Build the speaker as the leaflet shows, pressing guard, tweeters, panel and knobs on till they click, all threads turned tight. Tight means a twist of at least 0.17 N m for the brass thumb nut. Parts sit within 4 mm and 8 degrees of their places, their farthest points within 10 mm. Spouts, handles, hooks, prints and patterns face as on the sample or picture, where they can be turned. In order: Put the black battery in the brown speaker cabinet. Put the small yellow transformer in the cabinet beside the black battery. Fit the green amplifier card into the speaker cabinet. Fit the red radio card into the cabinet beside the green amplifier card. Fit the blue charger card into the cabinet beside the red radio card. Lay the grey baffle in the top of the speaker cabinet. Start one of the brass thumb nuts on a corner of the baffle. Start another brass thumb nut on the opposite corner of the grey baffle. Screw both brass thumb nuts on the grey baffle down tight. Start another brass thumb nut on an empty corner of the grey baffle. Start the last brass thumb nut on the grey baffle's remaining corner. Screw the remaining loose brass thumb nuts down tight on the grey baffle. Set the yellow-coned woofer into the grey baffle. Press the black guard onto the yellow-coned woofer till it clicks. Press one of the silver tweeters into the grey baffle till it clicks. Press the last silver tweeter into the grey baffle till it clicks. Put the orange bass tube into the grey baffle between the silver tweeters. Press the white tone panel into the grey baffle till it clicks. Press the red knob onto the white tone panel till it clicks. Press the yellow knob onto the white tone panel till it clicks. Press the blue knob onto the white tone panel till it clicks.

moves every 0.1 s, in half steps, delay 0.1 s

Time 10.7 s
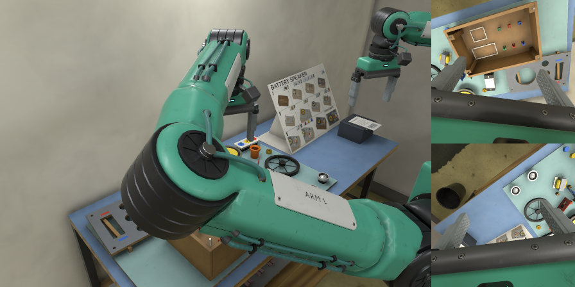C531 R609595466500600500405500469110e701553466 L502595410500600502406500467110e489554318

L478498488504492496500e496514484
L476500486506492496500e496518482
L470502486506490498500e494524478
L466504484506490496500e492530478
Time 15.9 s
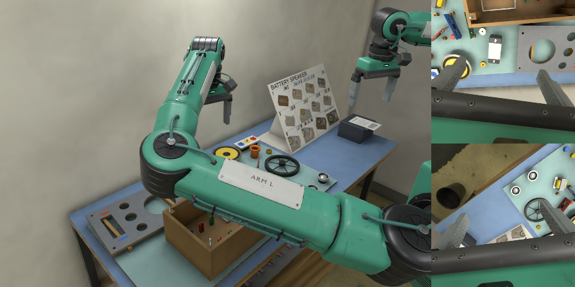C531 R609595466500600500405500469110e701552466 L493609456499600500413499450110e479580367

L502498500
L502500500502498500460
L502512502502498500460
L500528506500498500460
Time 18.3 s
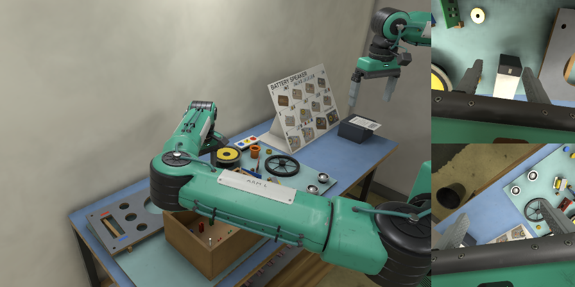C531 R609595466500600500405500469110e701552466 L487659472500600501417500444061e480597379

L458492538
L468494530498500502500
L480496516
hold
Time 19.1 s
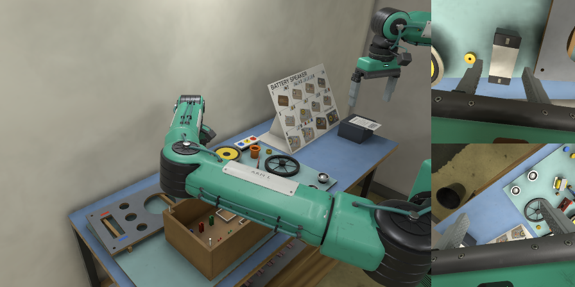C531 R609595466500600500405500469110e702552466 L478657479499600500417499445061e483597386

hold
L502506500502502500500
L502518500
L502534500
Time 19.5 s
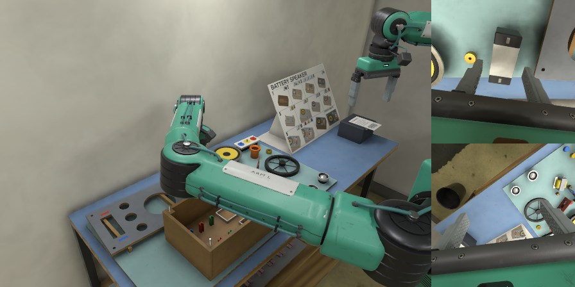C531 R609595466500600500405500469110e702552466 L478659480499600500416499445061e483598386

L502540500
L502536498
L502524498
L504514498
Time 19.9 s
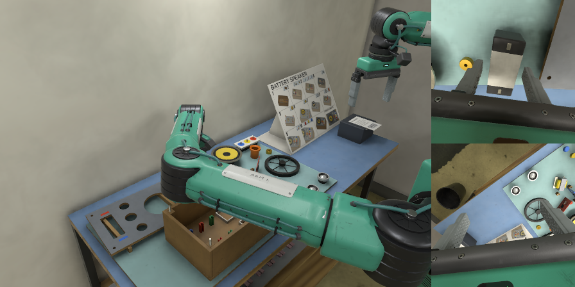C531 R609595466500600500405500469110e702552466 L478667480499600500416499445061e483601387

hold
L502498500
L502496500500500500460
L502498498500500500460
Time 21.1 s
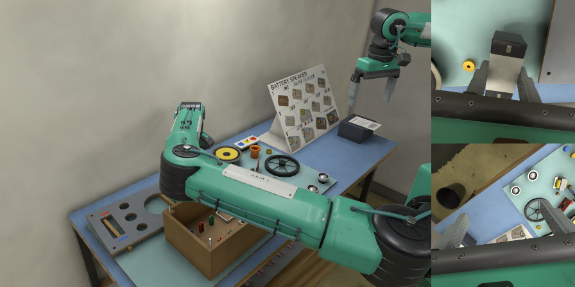C531 R609595467500600500405500469110e702553466 L479659479499600500410499457042e483597385

L526424468500538500500
L532428460500538500500
L538432456500538500500
L544434450500538500500e488478464
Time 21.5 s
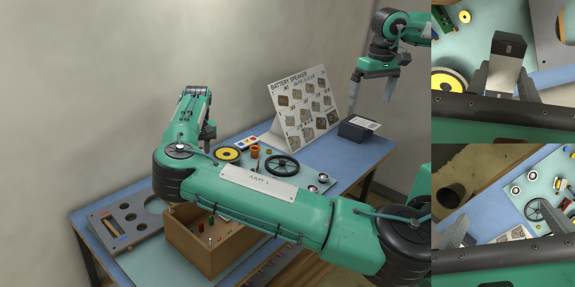C531 R609595466500600500405500469110e701553466 L485644471499600500401499484042e480592377

L546440446500538500500e488478460
L548448442500538500500e488486460
L550456442500538500500e490492462
L550462442500536500500e492494466
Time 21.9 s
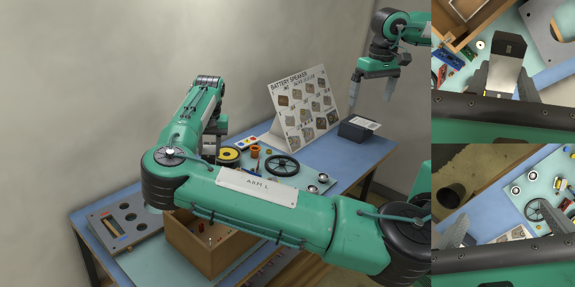C531 R609595466500600500405500469110e702552466 L495634460499600501401499512042e477589368

L550468442498536500500e492496464
L548476446500538498500e494500472
L544486448500538498500e494502472
L540496452500538500500
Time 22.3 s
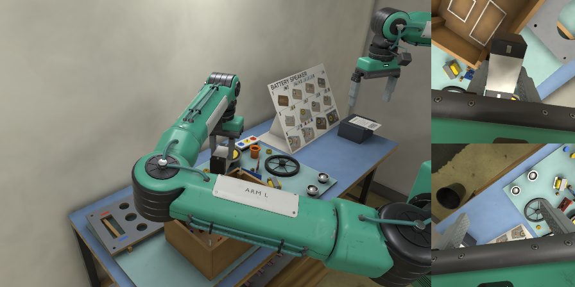C531 R609595466500600500405500469110e702552466 L504630448499600501408499539042e475589360

L536506458500538500500
L530520466500538500500
L524530472500536500500
L516546482498532500500
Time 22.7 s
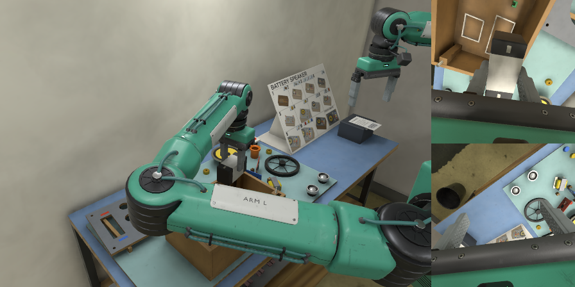C531 R609595466500600500405500469110e701552466 L510635441499600501422499563042e474591355

L512562488498526500500
L506580496500514500500
L504588498e498520500
L502572498
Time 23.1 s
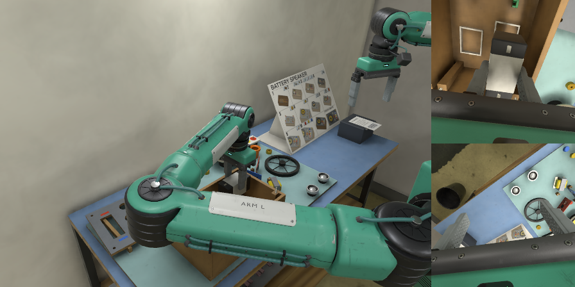C531 R609595466500600500405500469110e701552466 L511652440499600500431500572042e474597354

L502546498
L502518498
hold
hold
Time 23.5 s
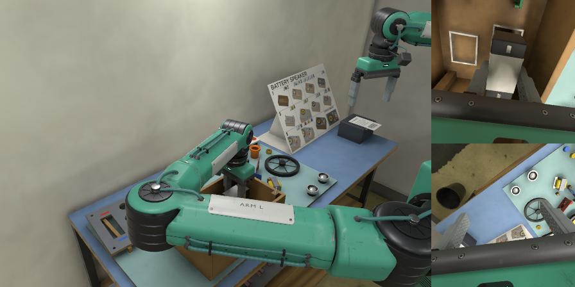C531 R609595466500600500405500469110e702552466 L511660440499600500431499572042e474598354

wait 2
L502500498
L502508496
L502516496
L502518498
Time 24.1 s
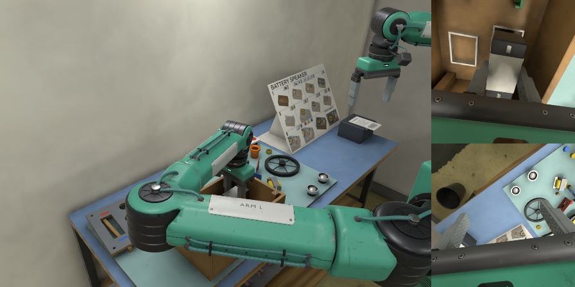C531 R609595466500600500405500469110e702552466 L511662439499600500431499572042e473599354

L502516498
L502510498
L502502498
hold
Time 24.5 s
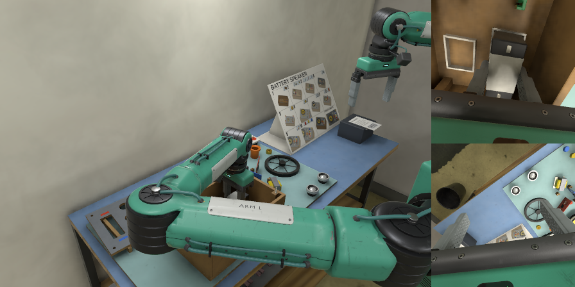C531 R609595466500600500405500469110e701552466 L511666439499600500431499572042e473600354

hold
L504498500500500500510
L504498500500500500509
hold
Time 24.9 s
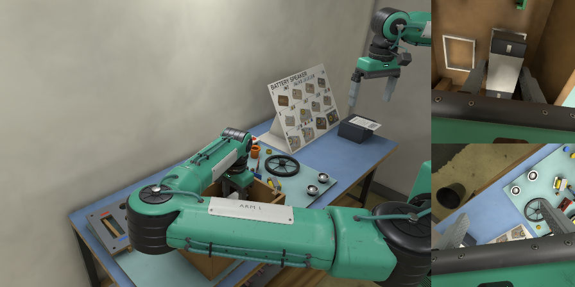C531 R609595466500600500405500469110e701552466 L511666440499600500431499572052e473600355

hold
L502488498
L502470498
L502440498
L502410498
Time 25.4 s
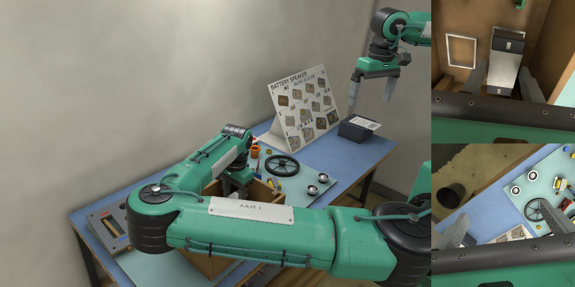C531 R609595466500600500405500469110e701552466 L511660439499600500431499572051e473599354

L508398504500508502500e502466506
L518404512500518502500e506464524
L538428528500526500500e510468546
L560458546500532500500
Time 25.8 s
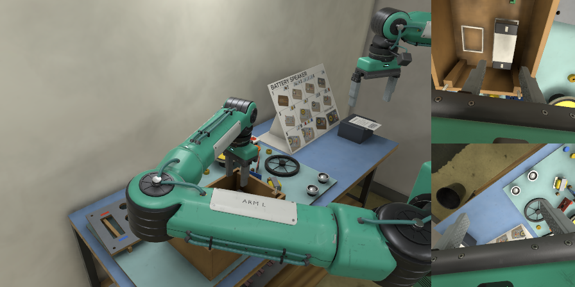C531 R609595466500600500405500469110e701552466 L515641442499600501439499579051e475592358

L578490559500532500516
L586518565500530500500
L586536565500528500500
L584548563500528500500e537510598
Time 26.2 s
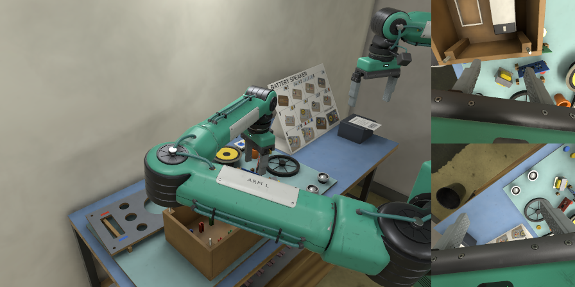C531 R609595467500600500405500469110e701552466 L532643456499600500459500591067e480591378

L578558557500528500500e539514590
L572566552502530500500e537522578
L554560540502528500500e532524560
L532546522502524500500
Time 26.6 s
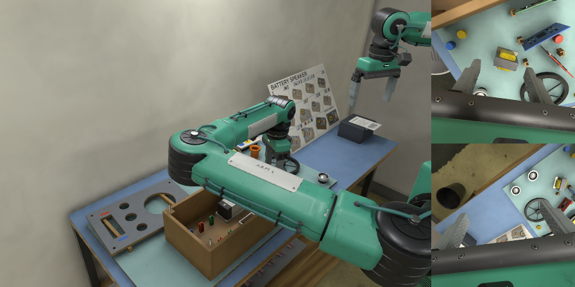C531 R609596467500600500405500469110e701552466 L546656467499600500479500598067e488594395

L514528508502516500500
hold
hold
L502498500500500500500
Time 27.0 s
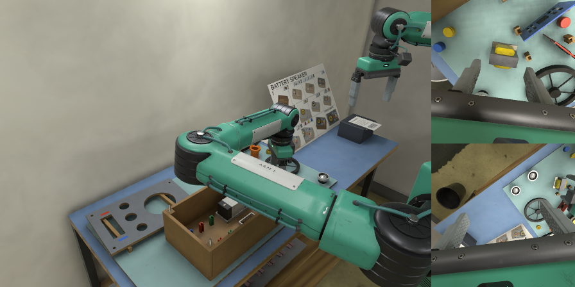C531 R609595466500600500405500469110e701552466 L548660468499600501486499599067e489596396

L502498500
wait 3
L500498498
hold
L500498498
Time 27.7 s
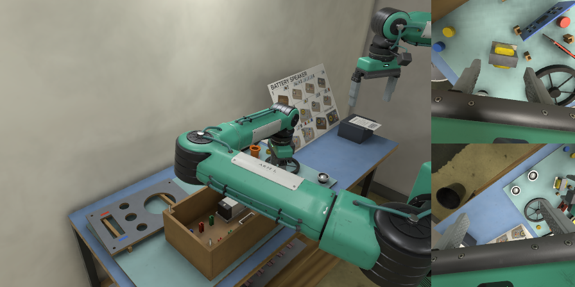C531 R609595466500600500405500469110e701552466 L548660468499600500486499599067e489596397

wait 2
L502506498
L502518498
L502530498
L502538498
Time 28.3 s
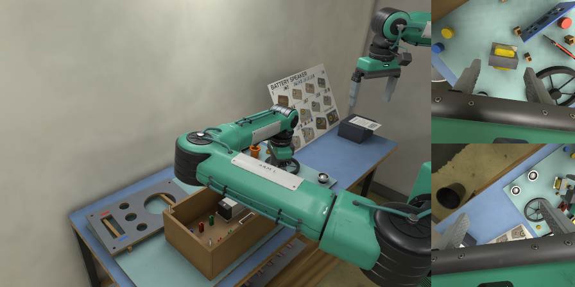C531 R609595466500600500405500469110e701552466 L548663468499600500486499599067e489598397

L502534498
L502524498
L502512498
hold
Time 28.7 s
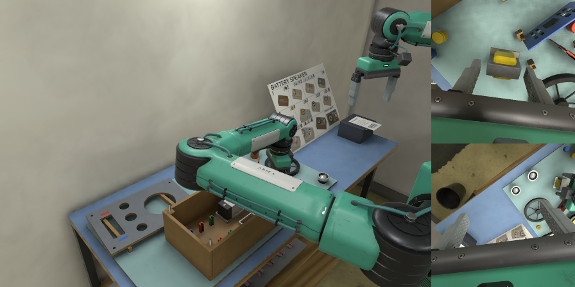C531 R609595466500600500405500469110e701552466 L548670468499600500486500599067e489601397

hold
L500498498500498500460
L500498498500498500460
L502498500500500500460
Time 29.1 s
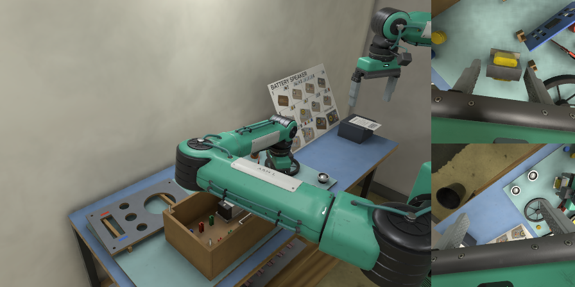C531 R609595466500600500405500469110e701552466 L548670468499600500485499599050e489601397

L502498498500500500490
L502494498500500500490
L502480498500502500490
L502456498502506500500
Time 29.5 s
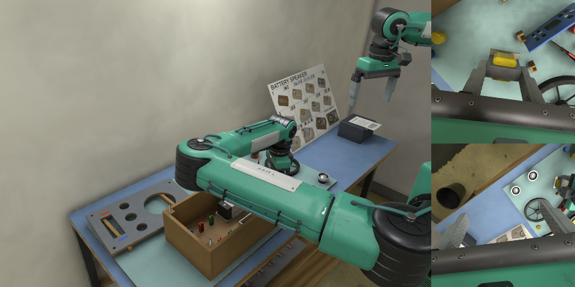C531 R609595467500600500405500469110e701553466 L548670468499600500486500599049e489601397

L498424490502516500500e496460490
L492398482500524500500
L482390468500530500500
L476398454500534500500
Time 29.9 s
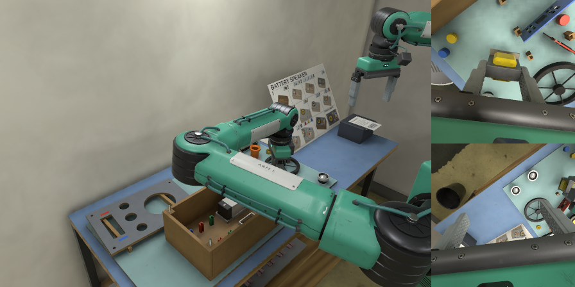C531 R609595466500600500405500469110e701552466 L546653466499600500499500600049e487592392

L466408438500536502500
L460420426500536502500
L457440418500536500500e469484418
L453462412500538500500
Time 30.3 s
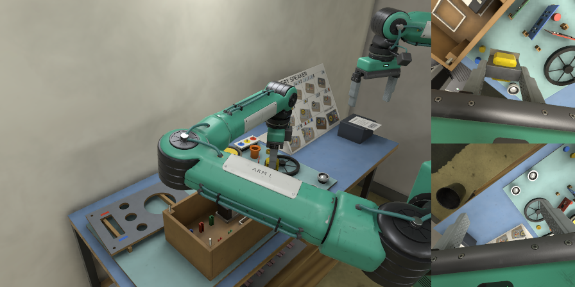C531 R609595466500600500405500469110e701552466 L539636452499600501525500597049e480588377

L453490412500540500500
L455516416498540500500
L460548428498538500500
L468574440500536500500
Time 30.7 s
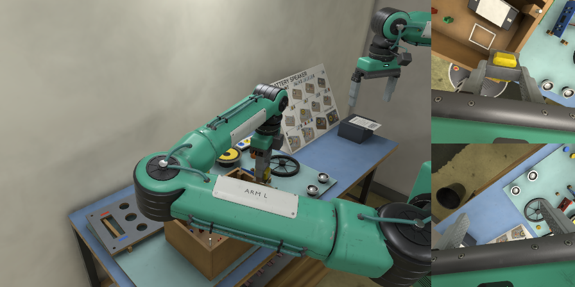C531 R609595466500600500405500469110e701552466 L528636434499600501552500585049e474593357

L480590458500532500500
L490592474500526502500e496530474
L496576486500518502500e498518488
L500550494500512500500e500508498
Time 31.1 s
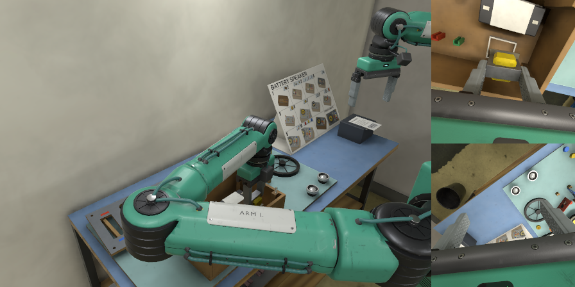C531 R609595466500600500405500469110e702552466 L524656427498600500569501572049e473600349

L502520496500506500500e500508502
L502502498e500502502
hold
hold
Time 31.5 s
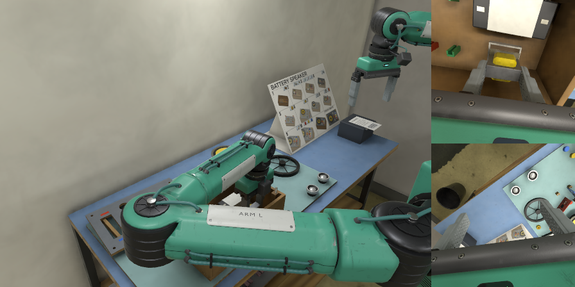C531 R609596466500600500405500469110e701553466 L524661426499600500572501569049e473600348

L502502500
L502510498
L502516498
L502518498
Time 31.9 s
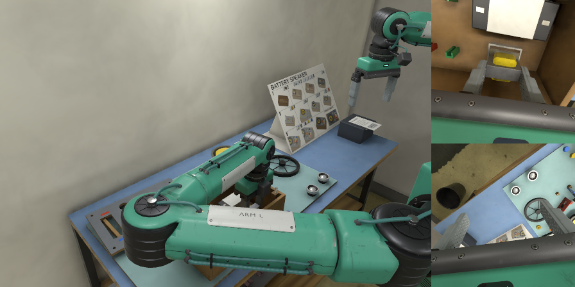C531 R609595466500600500405500469110e701553466 L523663426499600500572501569049e473601348

L504518498
L504514498
hold
hold
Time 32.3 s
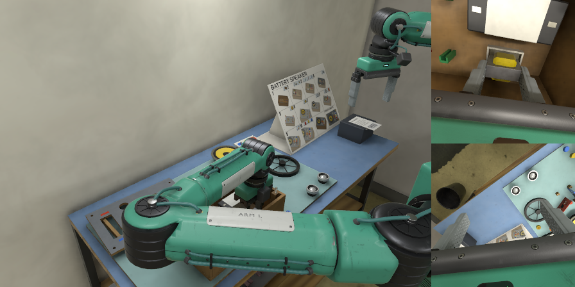C531 R609595466500600500405500469110e701553466 L524667426498600500572501569049e473602349

hold
L502500498500500500510
L502500498500500500508
L502496500
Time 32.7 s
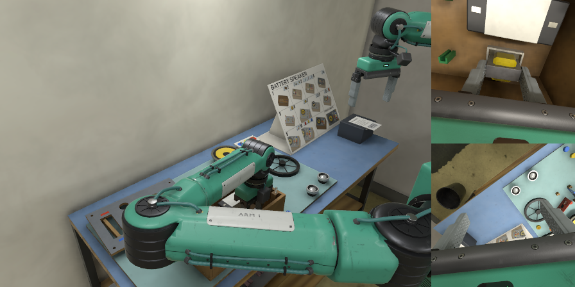C531 R609595466500600500405500469110e701553466 L524668426498600500572501569058e473602349

L502482500
L502464500
L502436504500500498500
L500414512498500496500
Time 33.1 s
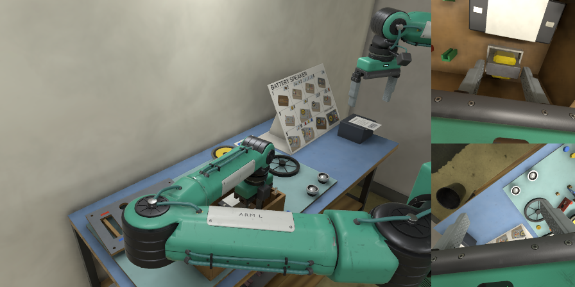C531 R609595466500600500405500469110e701553466 L524662427499600500572501569057e473601349

L496412532496500496500
L492420552494500496500e508466554
L490432572494500496500
L487446584494500496463
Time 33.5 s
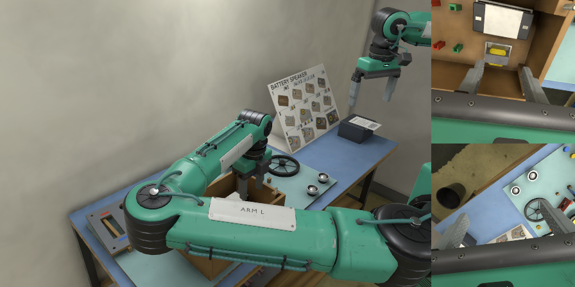C531 R609595466500600500405500469110e701552466 L522645435502600497572500569057e474594358

L485464590494500496500
L483476594496500496500
L483490598496500496500e527492586
L483504594494500494500e531496586
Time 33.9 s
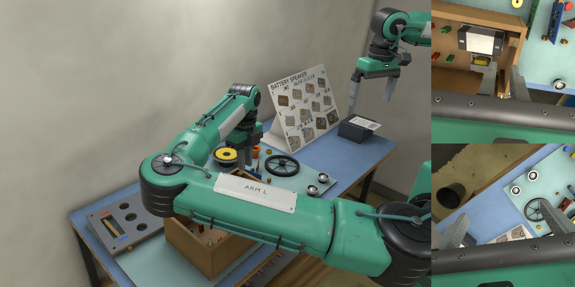C531 R609595466500600500405500469110e701552466 L518638455506600493572501569020e479592375

L487522580494500494500e530504574
L490540562496500496500
L496542534498500498500
L500536510
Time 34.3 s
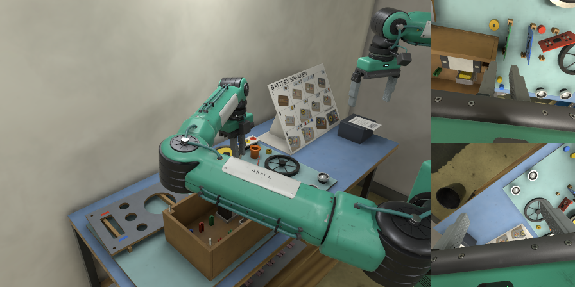C531 R609595467500600500405500469110e701552466 L516643470511599488572501569020e484594387

L500520498500500500500
hold
L502498500
hold
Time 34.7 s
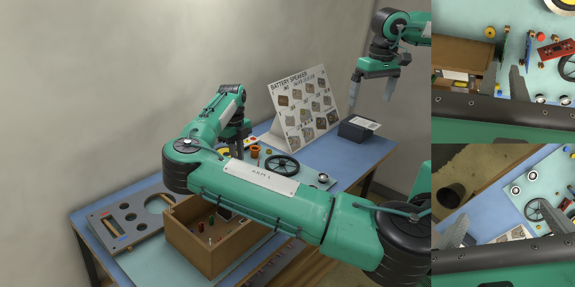C531 R609595466500600500405500469110e701552466 L516647471511599487572501569020e484595388

hold
hold
L502510498
L502524498
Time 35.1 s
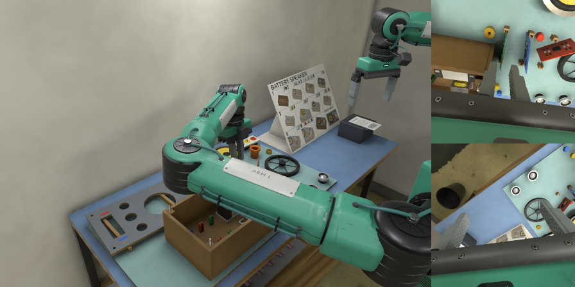C531 R609595466500600500405500469110e701552466 L516648471511599487572501569020e484596388

L502540498
L502550498
L502554498e502522506
L502554498e502518504
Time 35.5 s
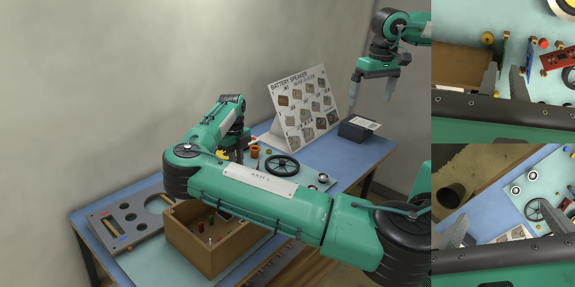C531 R609595466500600500405500469110e701552466 L516659471511599487572501569020e484600388

L502542498e502516504
L502532498e502516504
L502516498e502510504
L502506498e504504508
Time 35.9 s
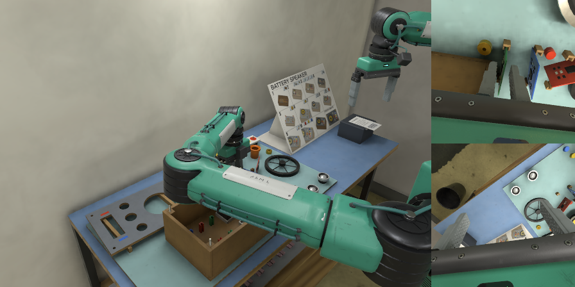C531 R609595466500600500405500469110e701552466 L516666471511599487572501569020e484603388

hold
hold
hold
L502498498500500500480
hold
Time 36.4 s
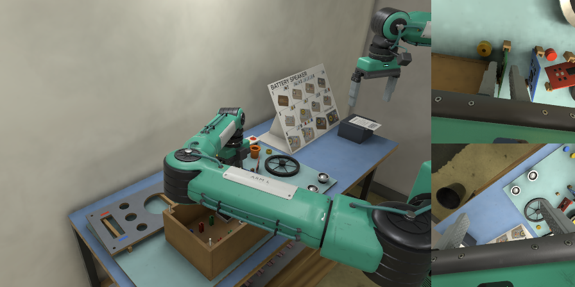C531 R609595466500600500405500469110e701552466 L516666471511599487572501569018e484603388

hold
hold
L502488498
L502472498
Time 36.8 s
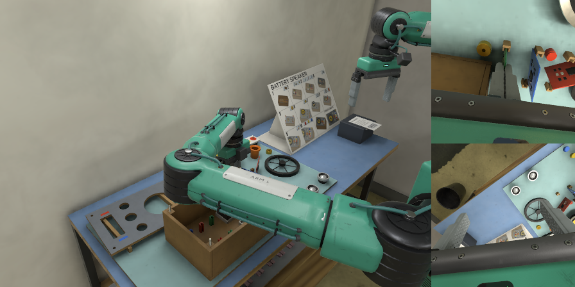C531 R609595466500600500405500469110e701552466 L516666471511599487572501569001e484602388

L502446498
L502418498
L502398498e504462504
L502392498e506454504
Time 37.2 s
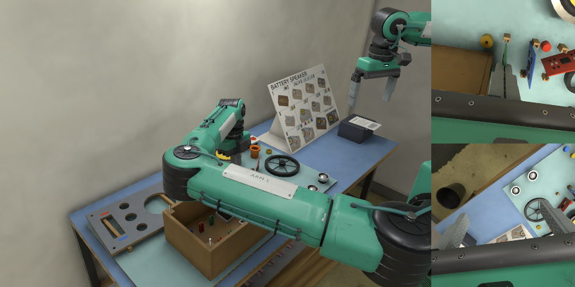C531 R609595466500600500405500469110e701552466 L516653471511599487572501569001e484597387

L500392490502500502500e502456494
L494398476e498462486
L488410456502500502500e488472466
L480434436502500502500e480482448
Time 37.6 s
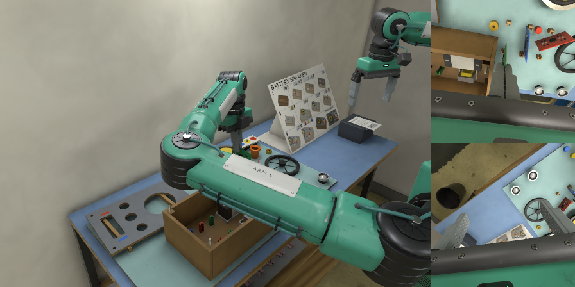C531 R609595467500600500405500469110e701552466 L514632467510599489572501569001e483588383

L477466420504500502500e472496428
L471496408504500504500e469512412
L471520404e471522406
L473536406500500502500e477524408
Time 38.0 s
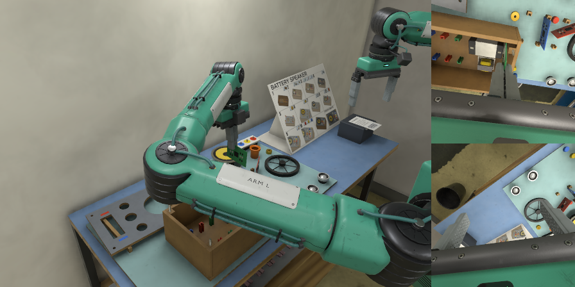C531 R609595466500600500405500469110e701552466 L509627450508599492572500569001e476590364

L475546410502500502500
L475554414502500502500
L477560420502500502500
L478566426502500504500
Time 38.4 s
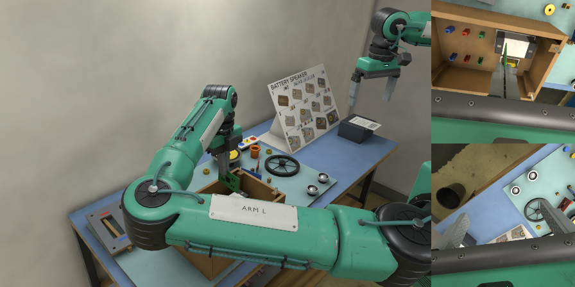C531 R609595466500600500405500469110e701552466 L502638431506600493572500569001e473597344

L484558442
L490544462502500502500
L496528482502500502500
L500510494
